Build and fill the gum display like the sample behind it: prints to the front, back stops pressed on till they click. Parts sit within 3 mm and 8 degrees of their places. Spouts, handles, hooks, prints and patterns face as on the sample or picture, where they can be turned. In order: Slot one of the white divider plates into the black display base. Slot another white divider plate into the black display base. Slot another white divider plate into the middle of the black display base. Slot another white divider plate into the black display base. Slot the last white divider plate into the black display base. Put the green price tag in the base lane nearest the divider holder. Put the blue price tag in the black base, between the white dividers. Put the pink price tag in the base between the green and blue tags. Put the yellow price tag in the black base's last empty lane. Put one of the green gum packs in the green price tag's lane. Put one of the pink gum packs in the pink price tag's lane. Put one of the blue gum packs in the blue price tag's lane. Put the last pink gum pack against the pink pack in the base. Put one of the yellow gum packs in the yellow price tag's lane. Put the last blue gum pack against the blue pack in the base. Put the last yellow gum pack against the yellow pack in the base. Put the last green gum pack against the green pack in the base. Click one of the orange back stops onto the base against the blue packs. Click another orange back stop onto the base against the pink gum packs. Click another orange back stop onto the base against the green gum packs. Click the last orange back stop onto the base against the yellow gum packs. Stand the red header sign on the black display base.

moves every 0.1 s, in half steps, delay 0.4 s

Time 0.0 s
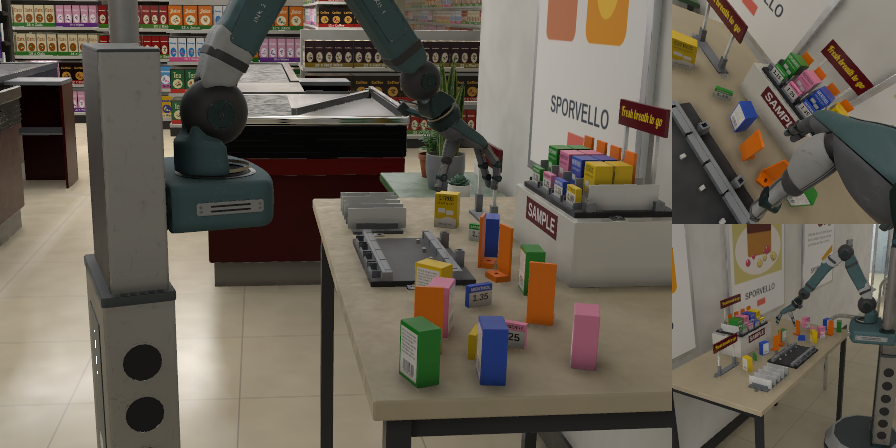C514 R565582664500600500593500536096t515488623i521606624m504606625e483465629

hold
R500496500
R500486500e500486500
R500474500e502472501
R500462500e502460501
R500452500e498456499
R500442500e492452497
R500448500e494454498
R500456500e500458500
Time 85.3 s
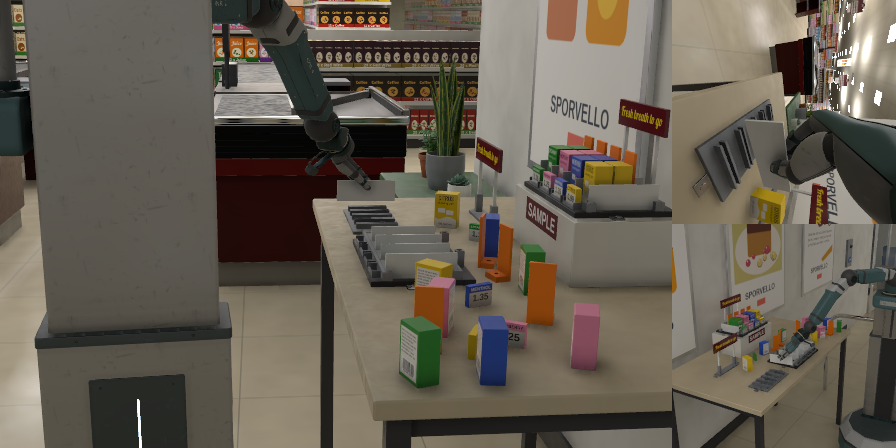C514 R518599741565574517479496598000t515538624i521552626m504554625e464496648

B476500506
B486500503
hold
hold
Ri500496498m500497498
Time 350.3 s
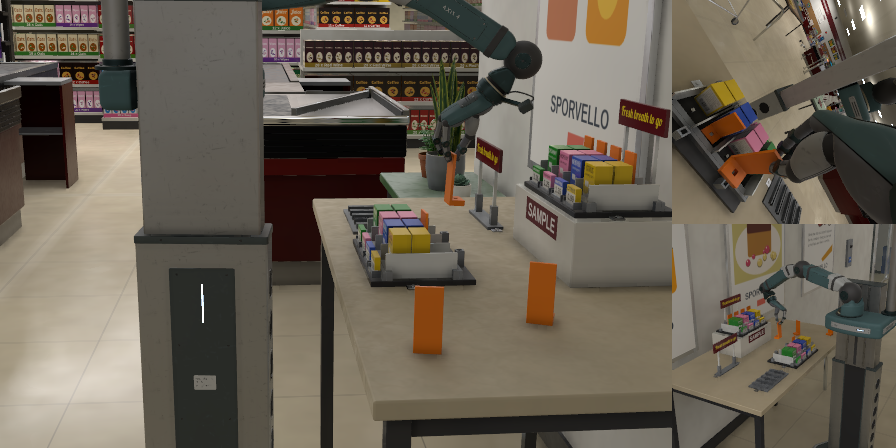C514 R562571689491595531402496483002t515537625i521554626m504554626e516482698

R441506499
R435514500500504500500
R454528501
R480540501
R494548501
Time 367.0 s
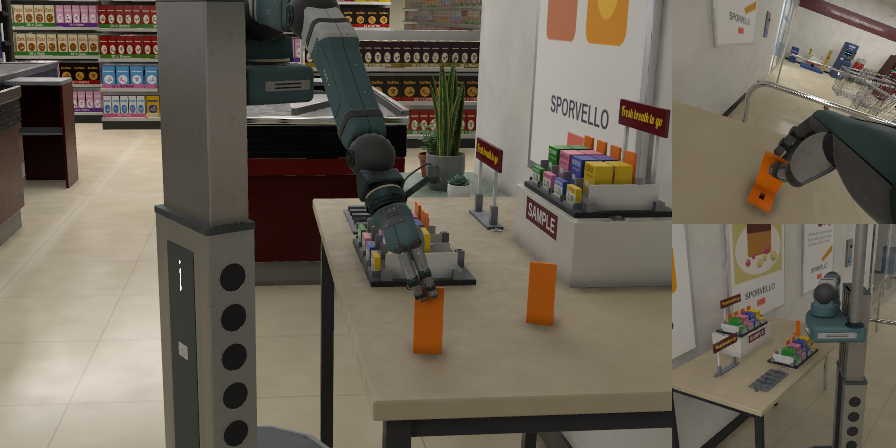C514 R536601557540591492489496401006t515536624i521558625m504556625e490501656

Rt500505498i500499499m500498499
Rt501507498
hold
hold
R500496500t500504499i500498499
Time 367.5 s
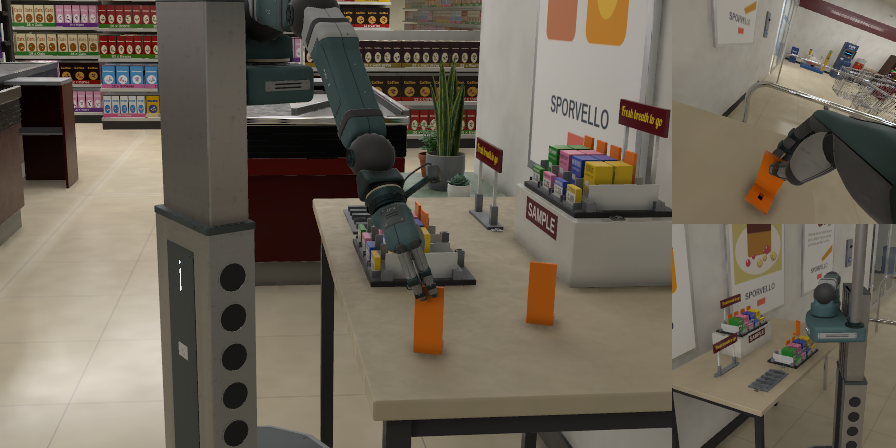C514 R536601557540591492489496401004t515535624i521555625m504554626e490501656

R500476500
R500452500
R500422500
R502406504502496504500
R509410518507480519500
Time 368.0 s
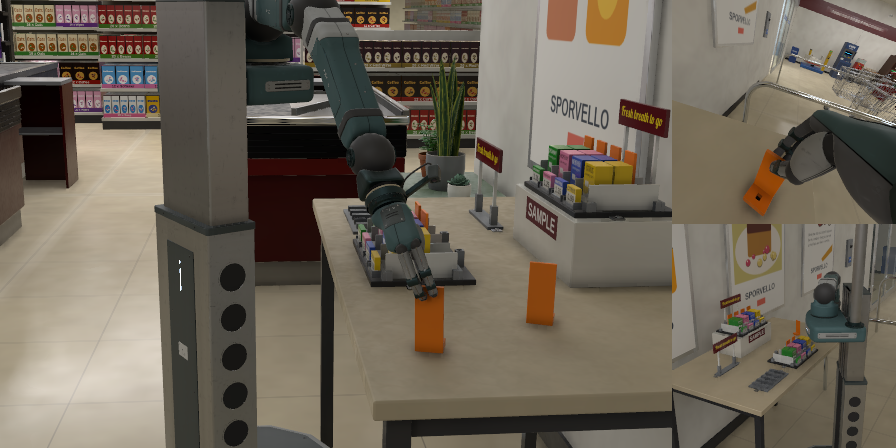C514 R536599557540591492489496401003t515537624i521556625m504554626e490500656

R517432535512462537500
R522454546513448545500
R524470547514440548500
R523482549517436547500
R522486550517436543500
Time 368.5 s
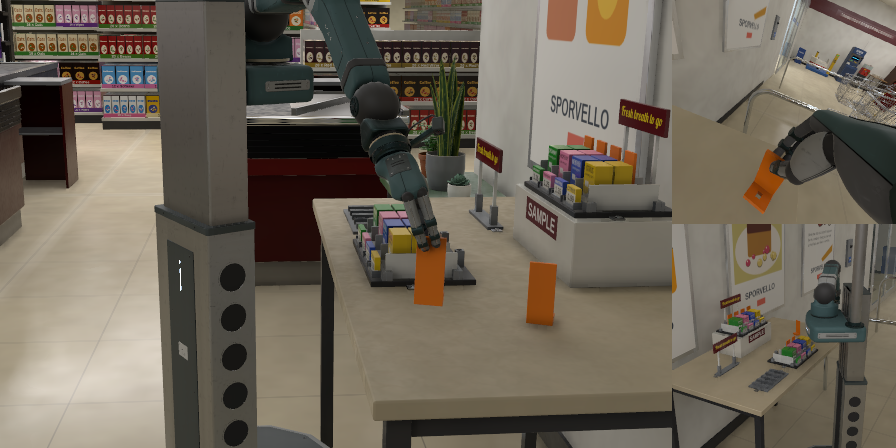C514 R537579561528596500503499400003t515537624i521556625m504554626e491482658

R522490553518434538500
R521492552519434537500
R518494553520432535500
R515496553521430530500
R514498555520430528500
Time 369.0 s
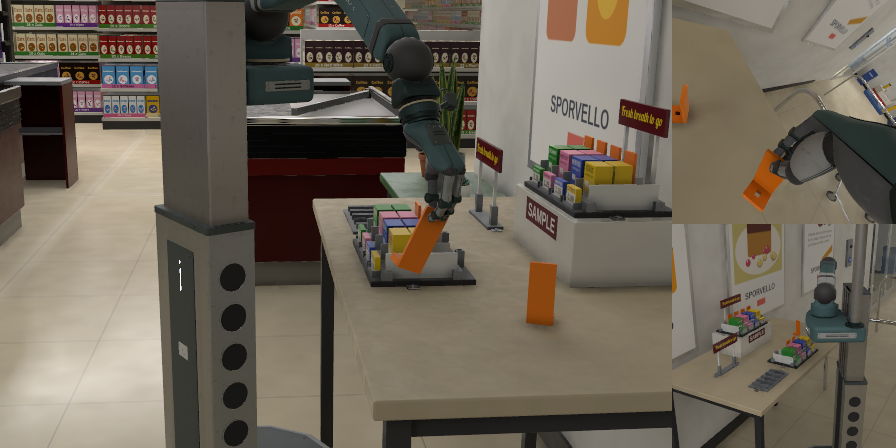C514 R541574576478596516557526422003t515537624i521556625m504554626e496481661

R512496554522428524500
R509498554525428524500
R508498553527428520500
R507500555528430516500
R504498555529430514500
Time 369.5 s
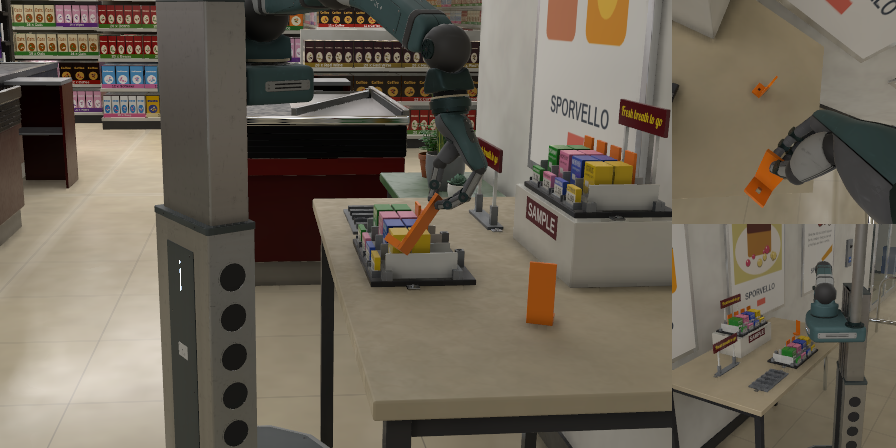C514 R543572589448585509580552470003t515537624i521556624m504554626e503488663

R501498556531428511500
R498498557532430509500t499504499i500499500m501497498
R498500557536430507500
R497498555538432504500
R496498553539432502500
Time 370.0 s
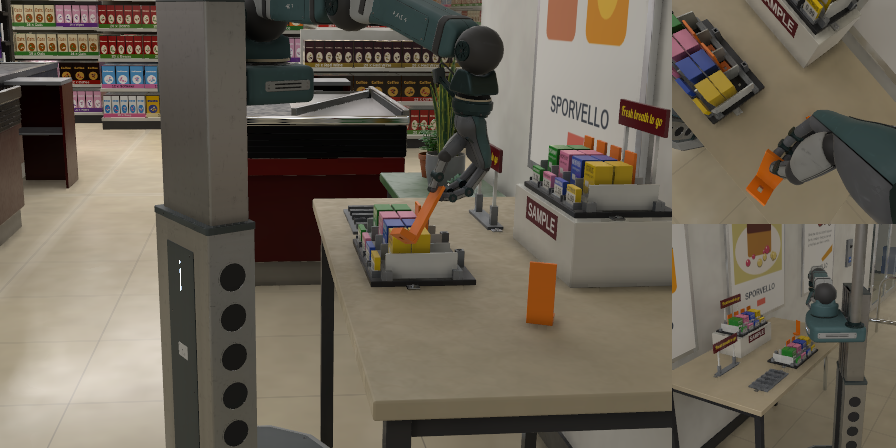C514 R544571602436576489569563537003t515537624i521556624m504554626e509497665

R496498553542434499500
R495498552544436498500
R493498550548438496500
R492498545548442493500
R493498543547448491500
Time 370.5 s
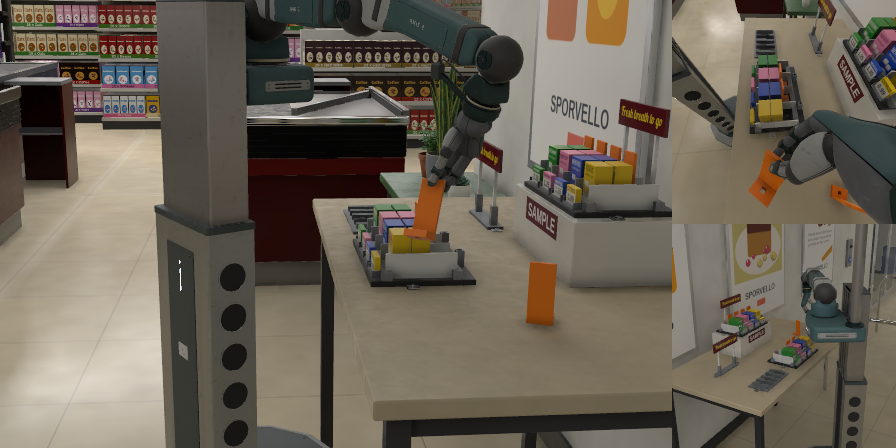C514 R544571616445581478526542587003t515537624i521556625m505553625e514499669

R494498534539460492500
R495500526528474494500
R497500512516486498500
hold
hold
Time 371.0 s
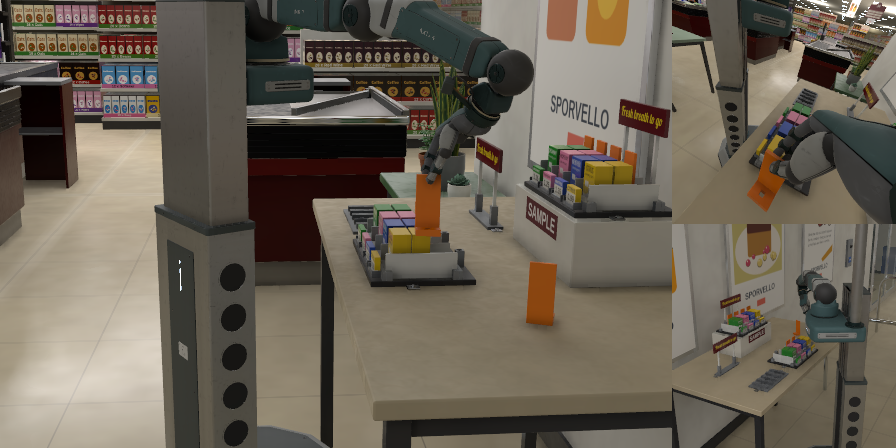C514 R543571628461591491478500598003t515537624i521556625m505553625e516502671

hold
hold
hold
hold
R498500499
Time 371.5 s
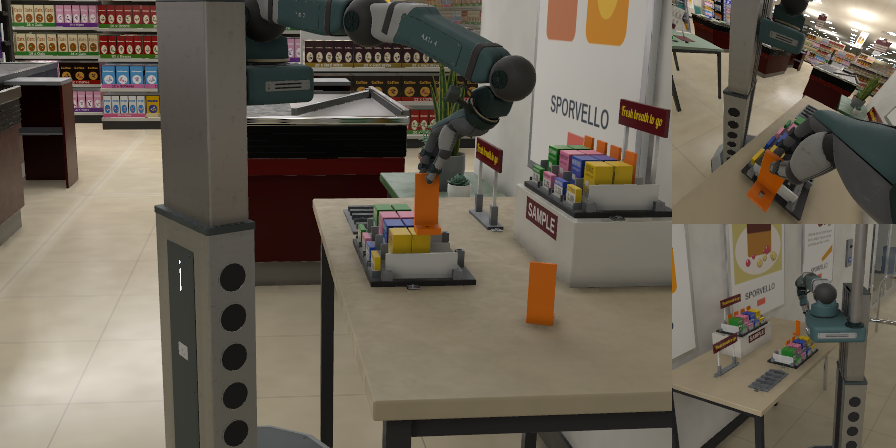C514 R543571629461592494474496596003t515537624i521556625m505553625e517504671

hold
R500500500500500500500
hold
hold
Rt500505499m500498500 B500500502
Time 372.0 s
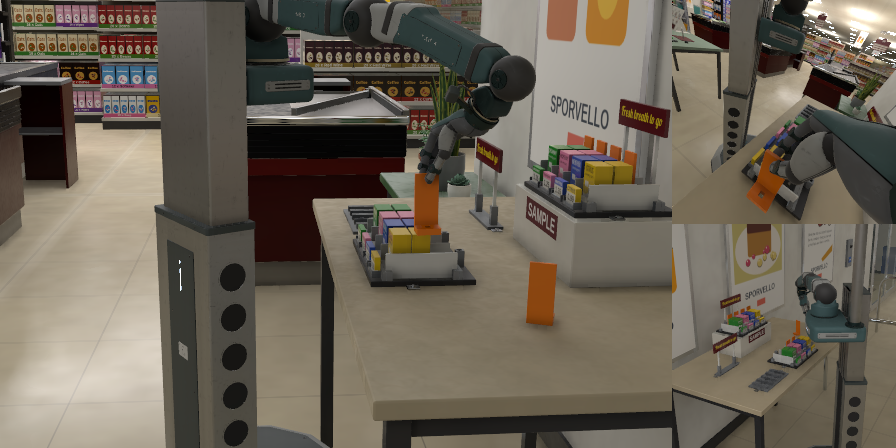C514 R543571629461592494474496597003t515537624i521556625m505553625e516504671

B500500509
B500500520
B500500532
R501500503 B500500543
B500500552
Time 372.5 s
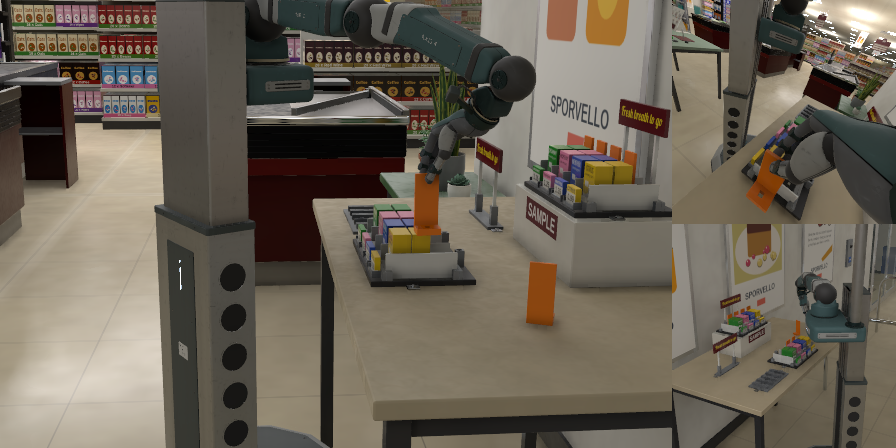C514 R544571631461592493473496596003t515538624i521557625m505554626e517504672

B500500559
R502498501 B500500566
B500500572
R501500503 B500500577
B500500580
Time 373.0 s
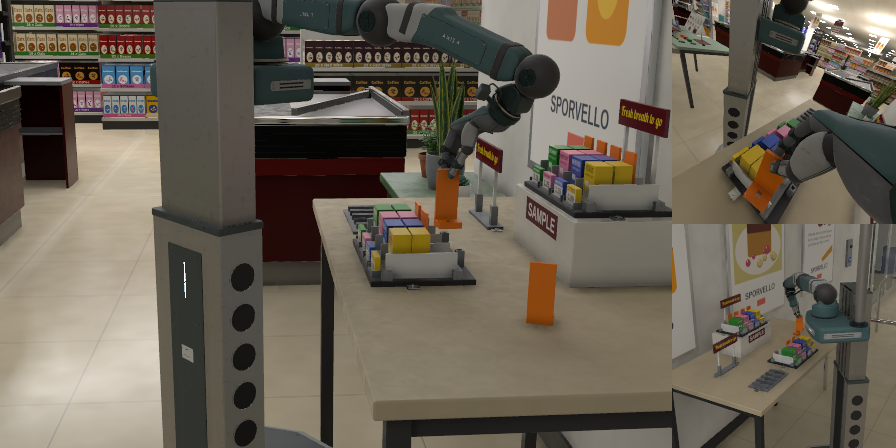C514 R560571650463592486456496590003t515538624i521557625m505554626e525504684

B500500581
B500500581
B500500580
B500500578
B500500572
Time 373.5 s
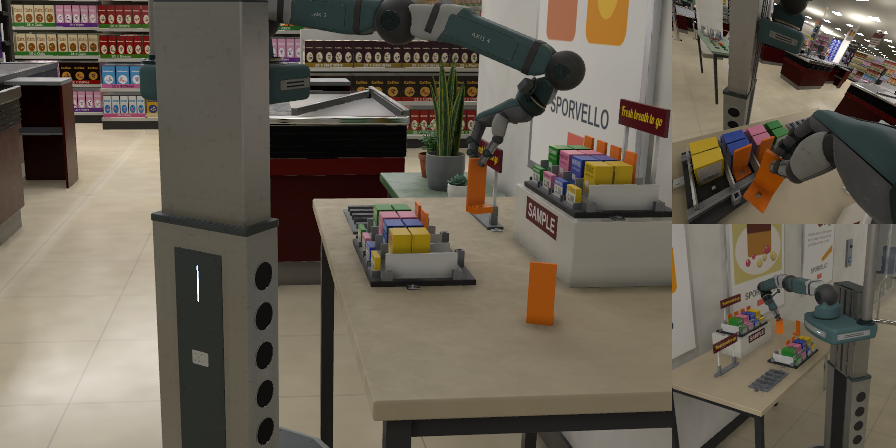C514 R576571682468592477434496575003t515538624i521557625m505554626e534504707

B500500566
B500500559
B500500550
B500500540
R499500497t500504499m500497498 B500500531
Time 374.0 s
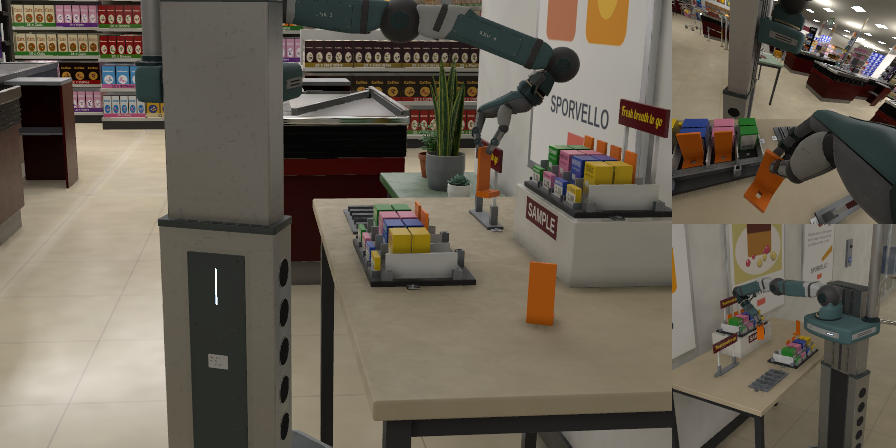C514 R584571718475592469416496554003t515538624i521557625m505554626e536504732

B500500521
B500500510
R501498496 B496500503
B489500502
B479500505
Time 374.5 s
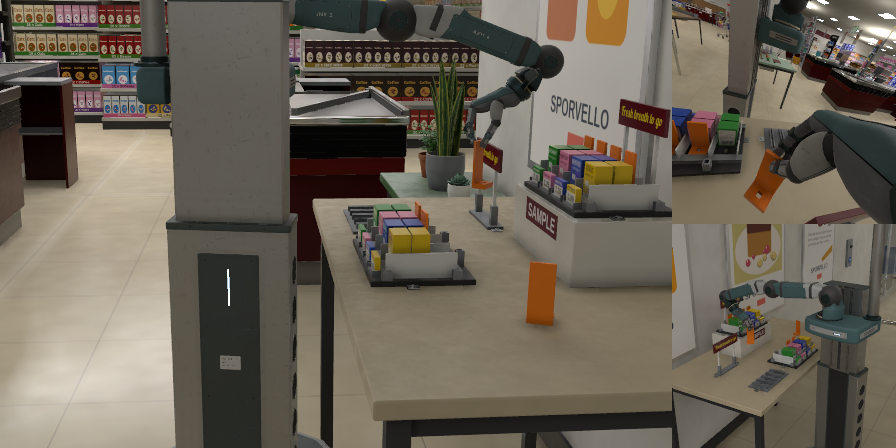C514 R584571738480592466409496542003t516537625i521557625m504553625e535504744

B469500508
R499500497 B460500511
B453499514
B446499516
B440499516
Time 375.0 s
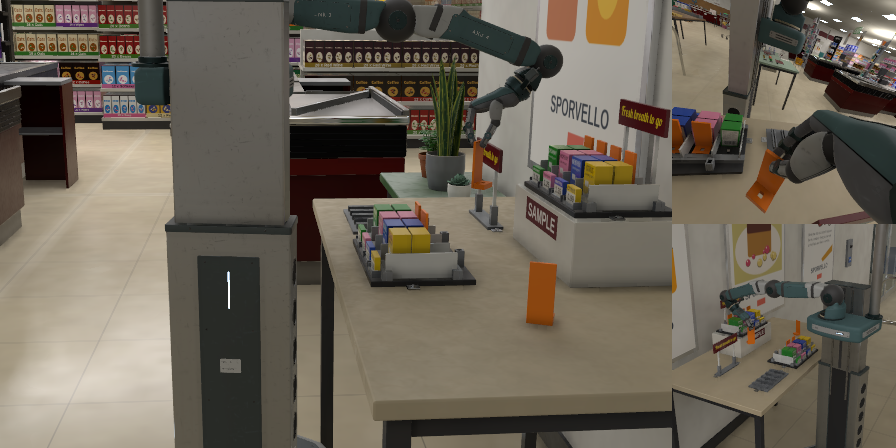C514 R583571730481592466409496540003t516537625i521557625m504553625e534504737

B435499516
B432499518
B429499519
B429499520
B430499520
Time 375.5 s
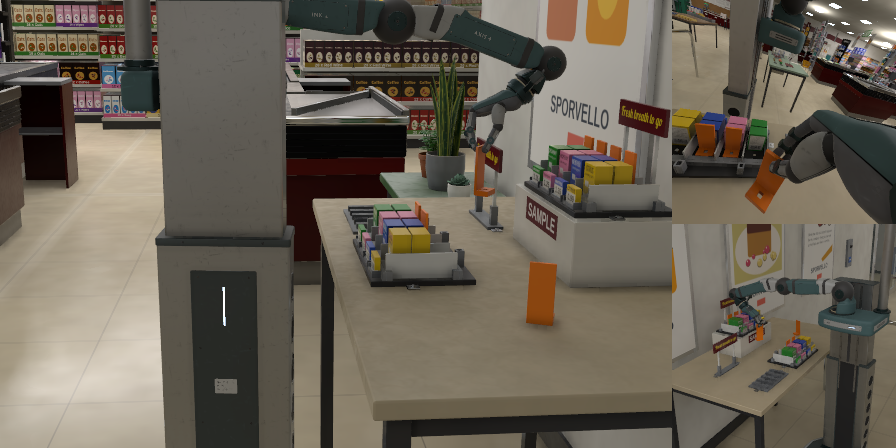C514 R581571707483592465406496535003t516537625i521557625m504553625e531504713

B433499518
B436499517
B440499516
B446499515
B453499513
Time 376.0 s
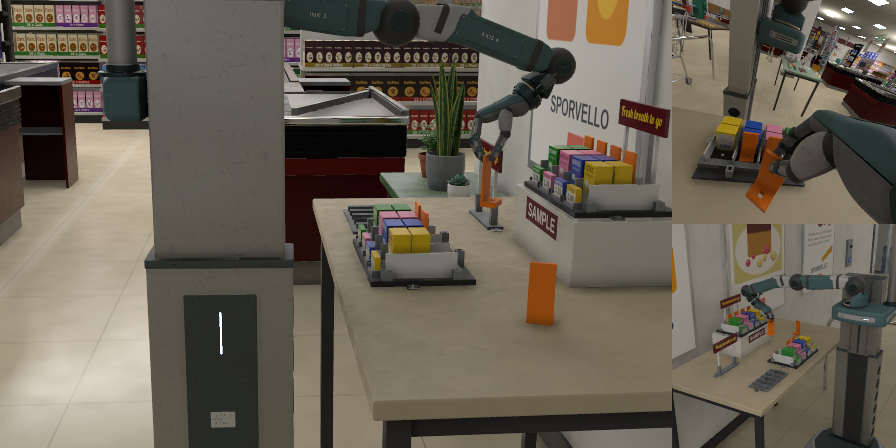C514 R580571682485592464404496529003t516537625i521557625m504553625e530504681

B461499510
B470499507
B479500505
B489500502
hold
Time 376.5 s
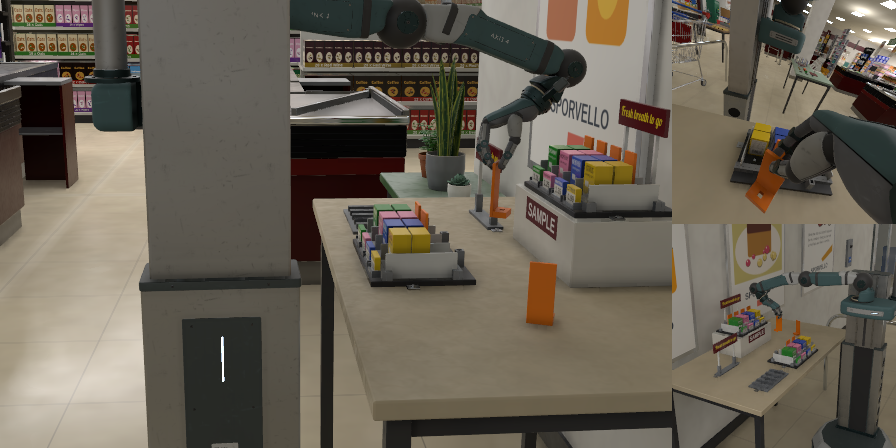C514 R581571660487592463403496523003t516537625i521557625m504553625e531504659

hold
hold
hold
hold
R492500519500496500500
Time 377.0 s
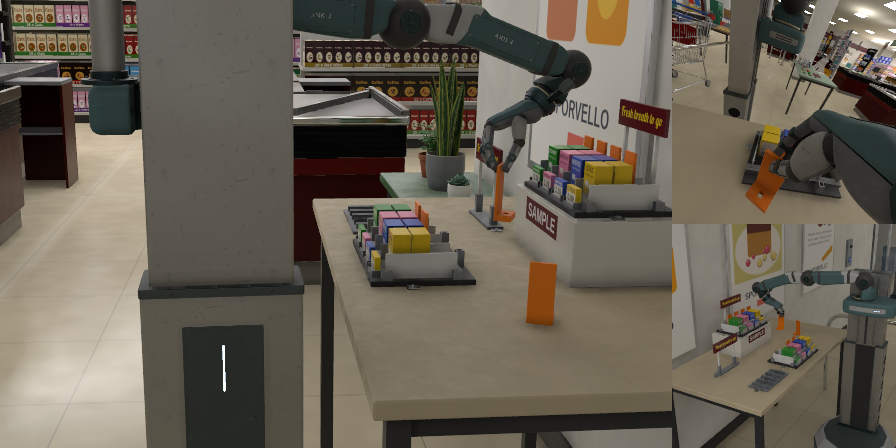C514 R581571657487592463403496523003t516537625i521557625m504553625e531504654

R483498539500490500500
R473496566500484500500
R462496583500480500500
R453496592502478501500
R449494591502476501500
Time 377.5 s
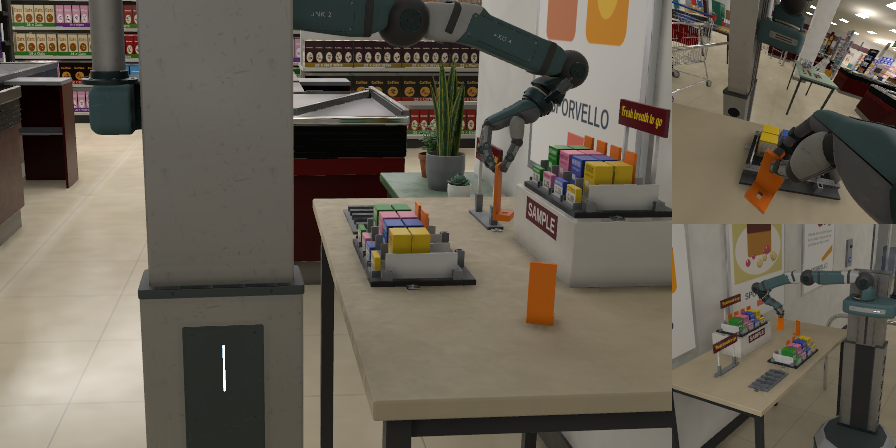C514 R579571661488592463402496519003t516537625i521557625m504553625e531501656

R444494588502476501500
R441494585501476503500
R437498580501476503500
R436502578502476501500
R435508572502476501500
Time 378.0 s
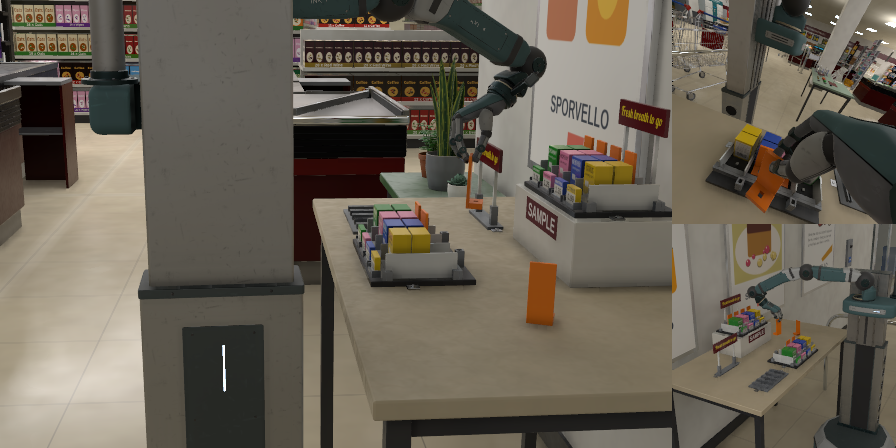C514 R565570687497592461400495497003t516537625i521557625m504553625e524490672

R436516563501478503500
R456530541501484503500
R479544517
R493550503500498500500
R497552498
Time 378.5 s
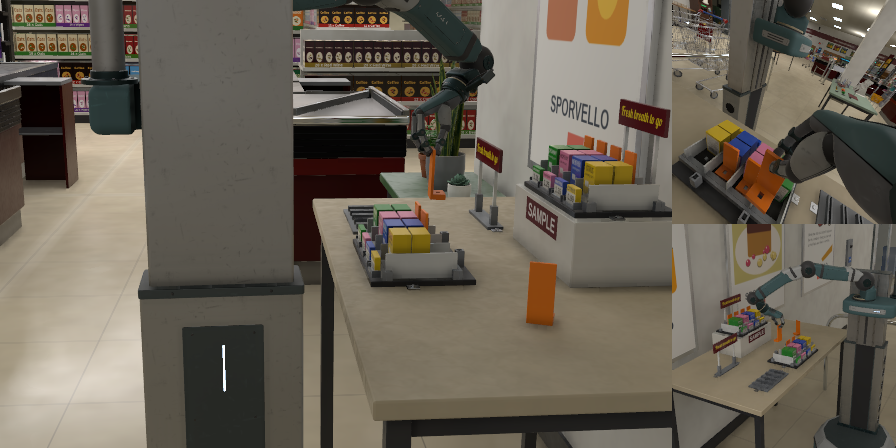C514 R549571706503592461403493477003t516537625i521557625m504553625e513484687

R497552498
R494550498
R493546500
R493538500
R496522499500500500500
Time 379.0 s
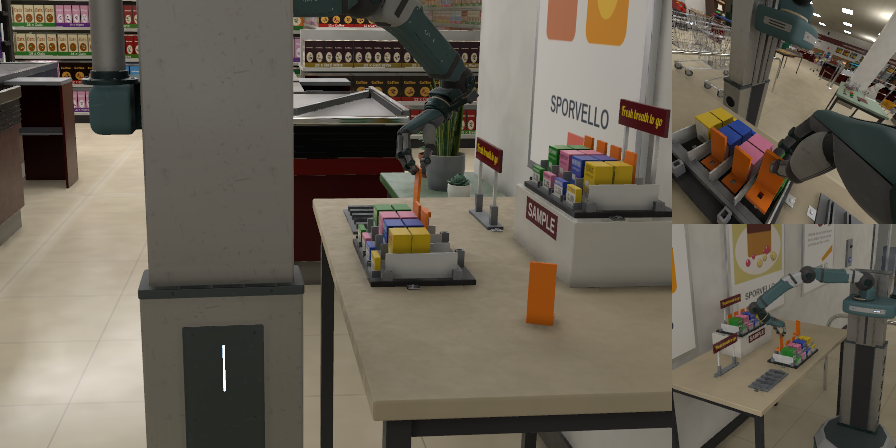C514 R546586708504592461404493474003t516537625i521557625m504553625e513493690

hold
Rt499505498m500498499
hold
hold
hold
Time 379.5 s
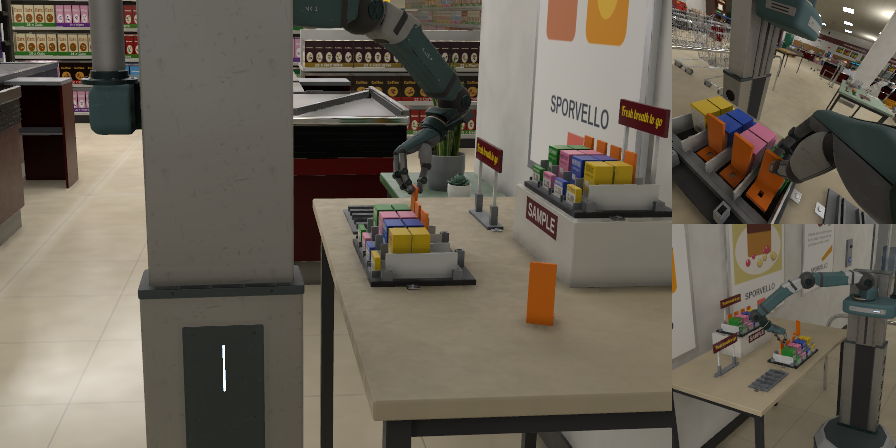C514 R545592708504592461404493473003t516537625i521557625m504553625e513499690

hold
hold
R494502501
R492502502
R493502503500500500500
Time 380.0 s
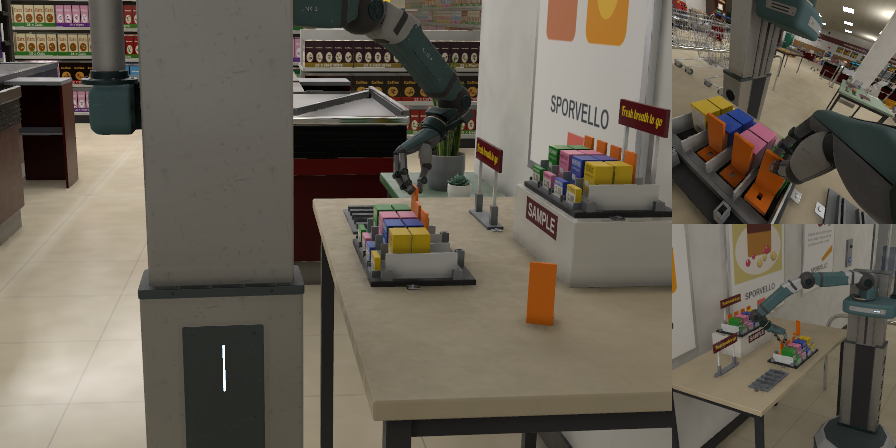C514 R545592708504592461404493473003t515538624i521557625m504554625e513499690

R497500501500500500500
hold
hold
hold
hold
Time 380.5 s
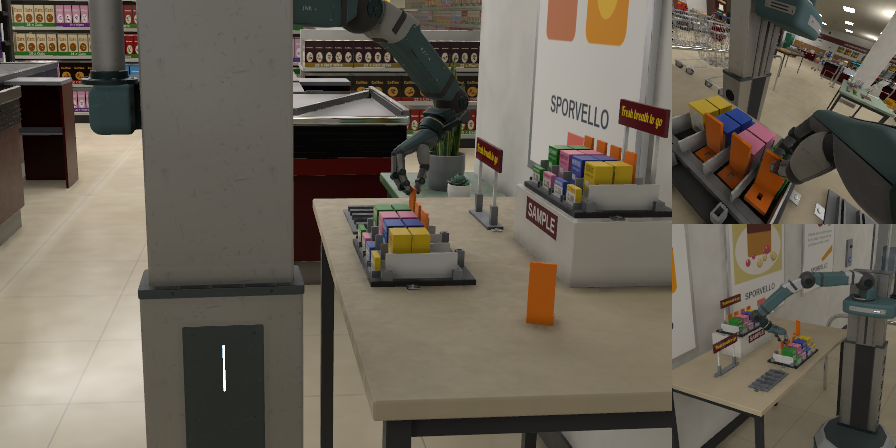C514 R543593708505592461404493473003t515538624i521557625m504554625e512498691

hold
R500502500
R498506499
R498510499
R499514502
R499516502
R497514501
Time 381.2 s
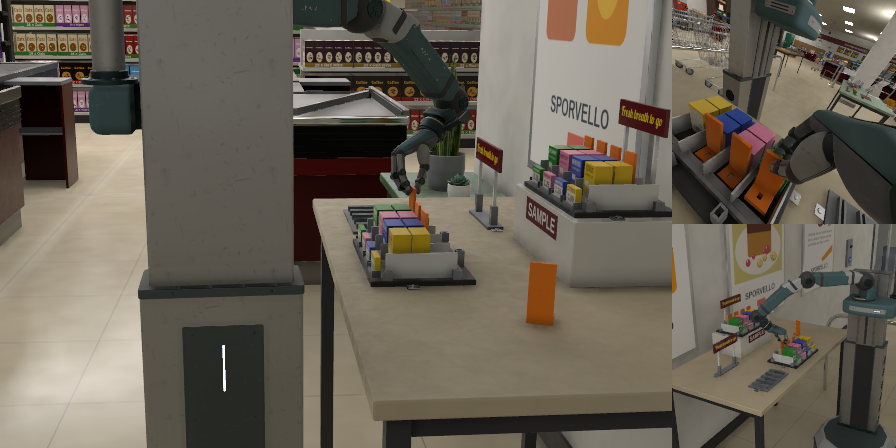C514 R543593708505592461404493473003t515538624i521557625m504554625e512498691

R500508500500500500500
R500502500
hold
hold
hold
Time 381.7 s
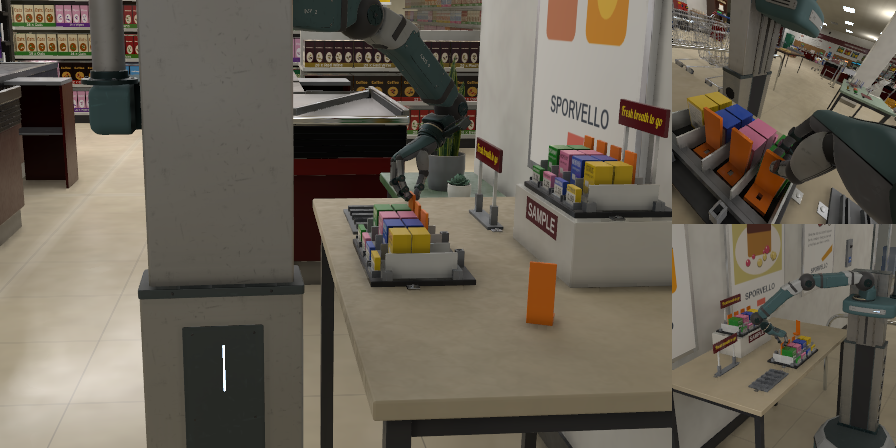C514 R543597708505592460404493473003t515538624i521557625m504554625e512502691

hold
R499500502
hold
hold
hold
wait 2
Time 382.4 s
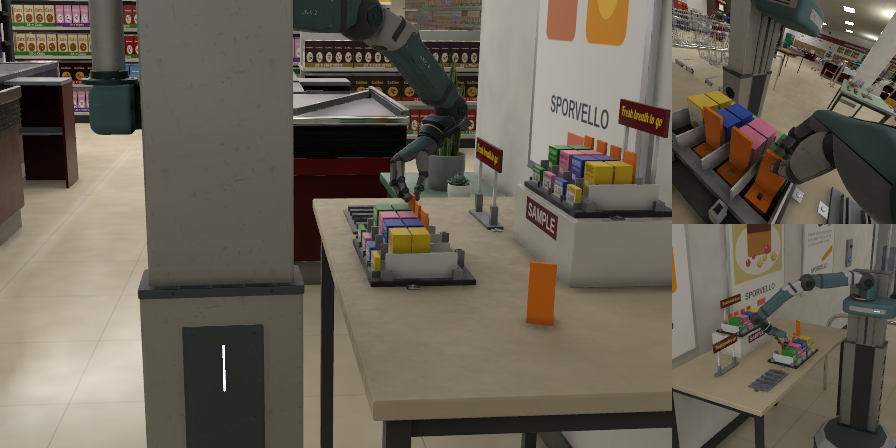C514 R543597708505592460404493473003t515538624i521557625m504554625e512502691

hold
Rt501516494i499491497m500494497
Rt503531485i498480491m501488494
Rt507545471i498470483m501482490
Rt507545470m501481489
Rt507545469
Ri497471483
hold
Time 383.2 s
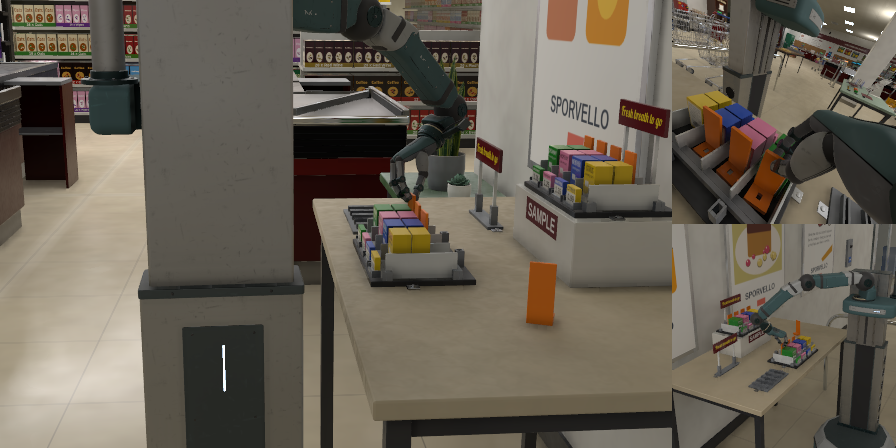C514 R543597708505592460404493473000t516540624i523554624m505554625e512502691

hold
R502500501497504498500
R501500503492508497500
R501500503489510495500
R499500502489510495500
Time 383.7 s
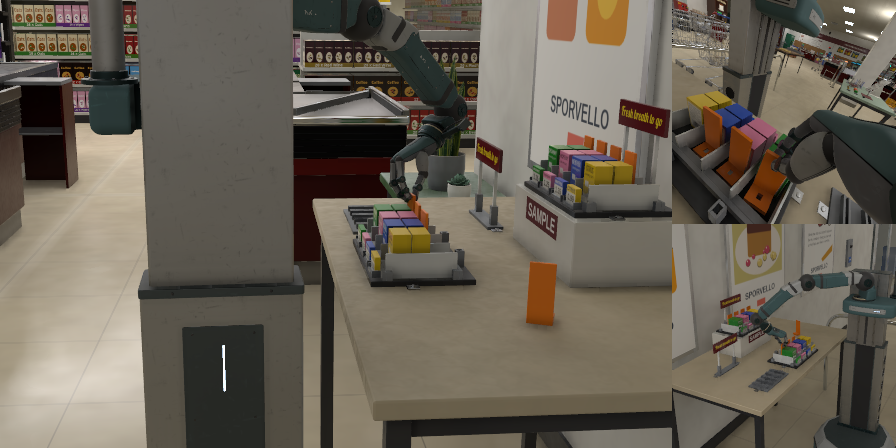C514 R543597708505592460404493473000t515540623i521555625m504554625e512502691

R499500502489508495500
R501500503489508495500
R499502502489508495500
R499502502489508495500
R499500502492506497500
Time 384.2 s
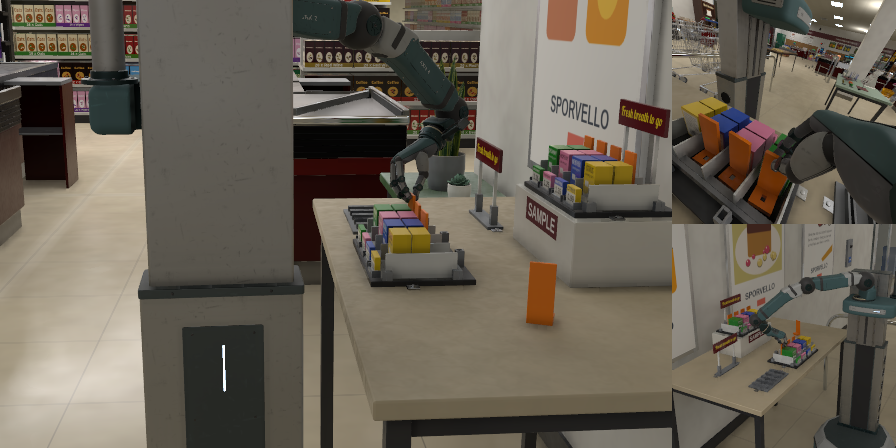C514 R543597708504587451402494482000t515540623i521555625m504554625e512507691

hold
hold
hold
R496500502
hold
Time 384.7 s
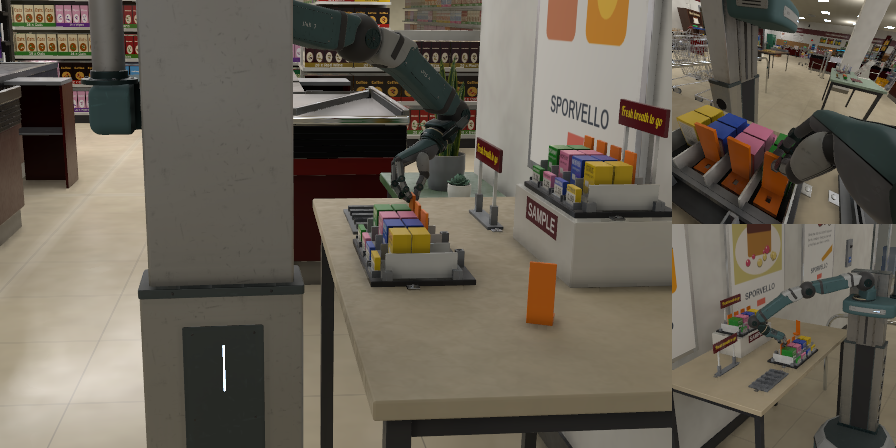C514 R544597708503584446401496487000t515540623i521554625m504553625e511513691

hold
R494508501
R493514500
R494516501
R496512502
R496516502
R496520502
R497524501
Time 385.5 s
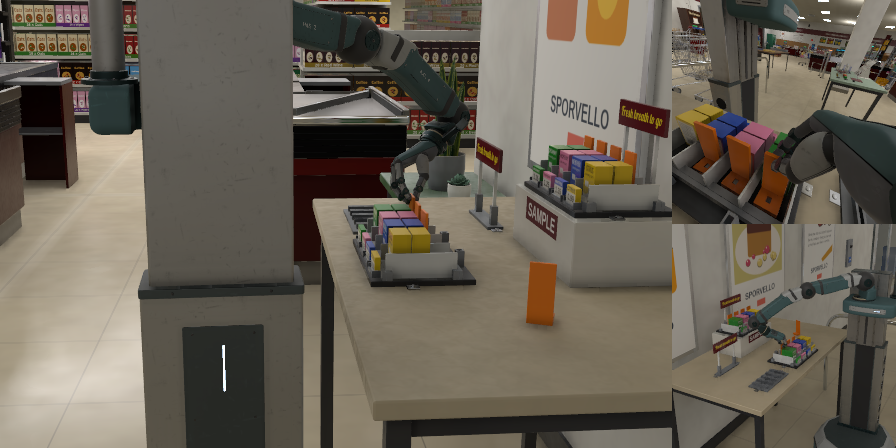C514 R543598708504584446401496487000t515540623i521554625m504553625e511514691

R497526501
R498530499
R498532499i497470482m501482491
R498532499
R496532499
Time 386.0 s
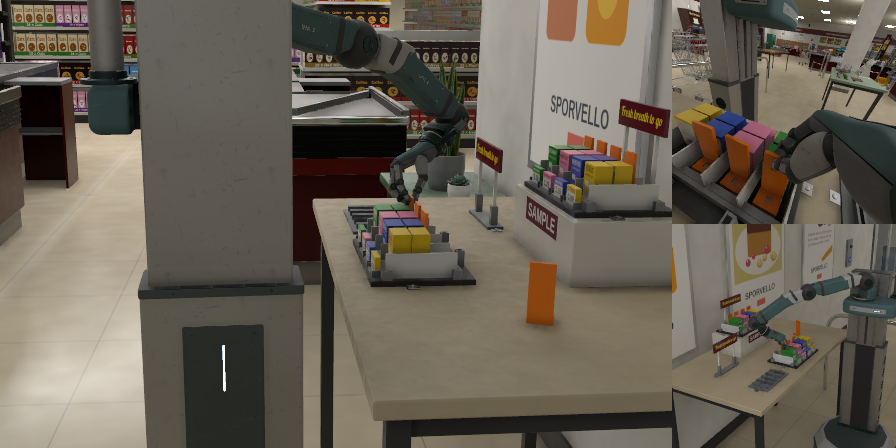C514 R543599708504584446401496487000t516540623i521555625m504553624e511517691

hold
hold
R497524498
R497516498
R497510498
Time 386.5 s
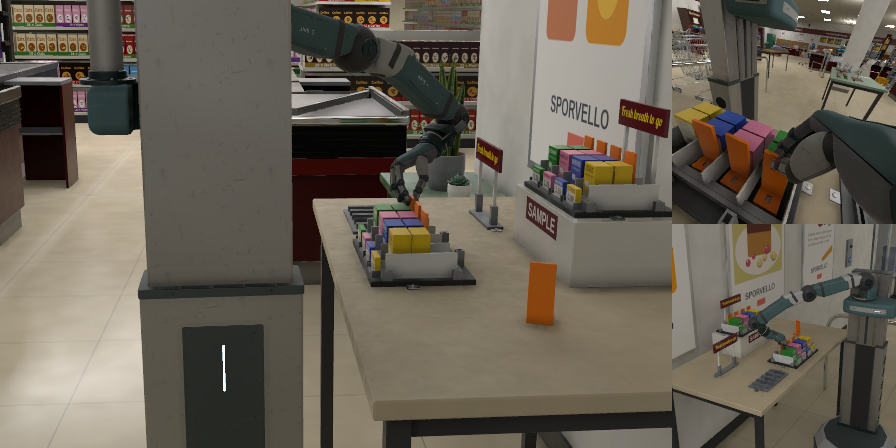C514 R543599709504584446401496487000t517540623i522554625m505553624e511518691

R497504498
R496500499
R496498499
R496498499
R496498499
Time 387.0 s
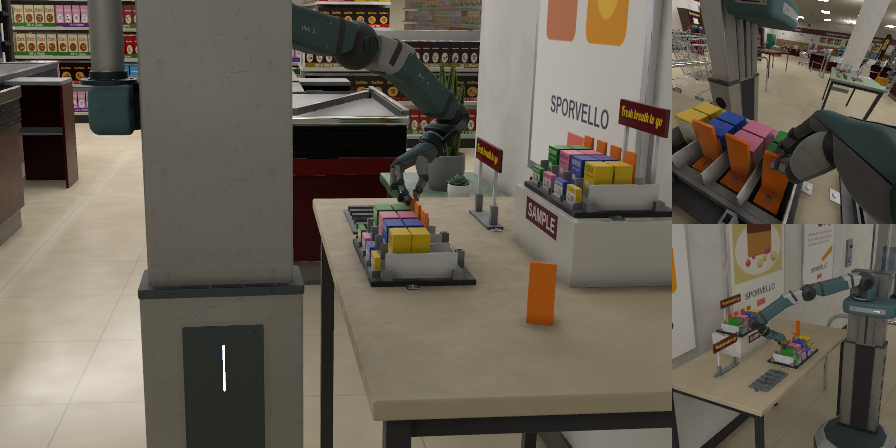C514 R543599708504584446401496487000t516540623i522554625m505554624e511515691

hold
hold
R498498499500500500500
hold
hold
